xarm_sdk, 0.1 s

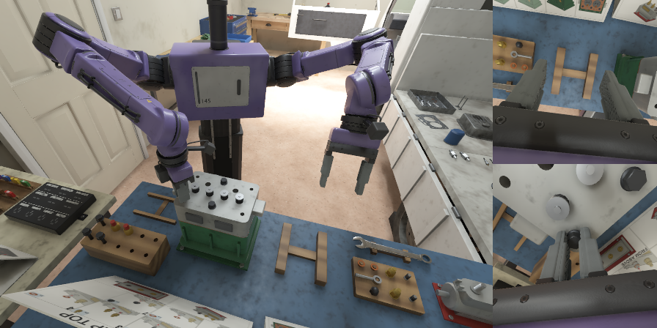R 494 -139 233, 0 0 -100, 89 46 0, 16. L 607 234 339, 42 -19 -89, -41 -91 0, 68. Base. Camera 928 -45 701, -75 14 -65, 15 99 3
right.set_servo_cartesian([494.1, -138.7, 232.9, 179.9, -0.1, 117.6])
right.set_gripper_position(146)
left.set_servo_cartesian([607.2, 234.3, 339.4, -179.8, -27.1, -24.5])
left.set_gripper_position(614)
base.move(0.0, 0.0, 0.0)

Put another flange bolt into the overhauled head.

right.set_servo_cartesian([494.0, -139.6, 231.0, 179.9, -0.1, 84.5])
right.set_gripper_position(3)
left.set_servo_cartesian([607.7, 233.8, 339.1, -179.8, -27.1, -24.5])
